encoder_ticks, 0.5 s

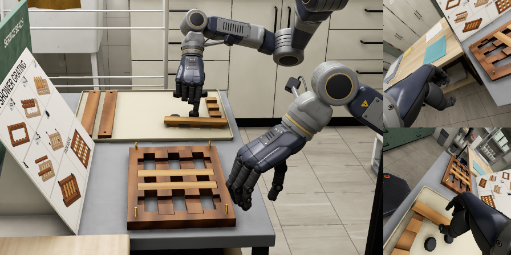R joints 87 47 -75 94 83 -94 -73, 380 -317 942, 0 0 -100, 26 96 0, 25, tips 15 19 124, 15 74 126, 6 43 74, -10 40 66, -22 39 60. L joints -94 -46 105 122 43 -86 17, 418 307 1025, 0 0 -100, -100 0 0, 41, tips 15 -19 124, 21 -75 125, 4 -75 125, -12 -75 122, -27 -78 109. Torso joints 657. Base. Camera 733 1140 1545, -21 -89 -41, -98 22 2
3034,2577,1190,3114,2988,983,1214,25,15,19,124,15,74,126,6,43,74,-10,40,66,-22,39,60,983,1526,3237,3440,2539,1065,2240,41,15,-19,124,21,-75,125,4,-75,125,-12,-75,122,-27,-78,109,657,0,0,2048

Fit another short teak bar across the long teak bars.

3040,2570,1181,3104,2981,988,1200,25,15,19,125,15,74,126,6,43,74,-10,40,65,-21,39,60,983,1525,3237,3441,2538,1064,2240,41,15,-18,124,21,-75,125,4,-75,125,-12,-75,122,-27,-77,109,657,0,0,2048
